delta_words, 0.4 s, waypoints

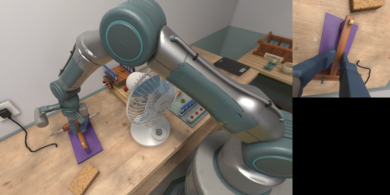R -349 575 369, -17 98 -13, -81 -21 -54, 17. Base. Camera 658, -3 70 71, 100 4 0

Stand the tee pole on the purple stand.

R right 0 tipaway 0 open 24 B500500500
